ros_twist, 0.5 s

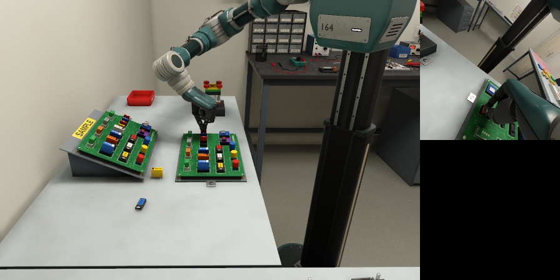R 276 -301 52, 1 0 -100, -76 65 -1, 0, tips 15 42 124, 17 50 125, 7 44 66, -10 40 59, -21 40 53. Base. Camera 876 420 456, -59 -68 -44, -76 65 1

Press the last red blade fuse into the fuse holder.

twist: {linear: {x: 0.004, y: -0.001, z: 0.031}, angular: {x: 0.00, y: 0.00, z: 0.00}}
gripper: {position: 0.000}
thumb: {thumb_x: 0.001, thumb_y: 0.012, thumb_z: -0.007}
index: {index_x: 0.001, index_y: -0.011, index_z: -0.009}
middle: {middle_x: 0.000, middle_y: 0.002, middle_z: -0.003}
ring: {ring_x: -0.002, ring_y: 0.004, ring_z: 0.000}
little: {little_x: 0.001, little_y: 0.001, little_z: -0.001}
cmd_vel: {linear: {x: 0.000, y: 0.000}, angular: {z: 0.000}}
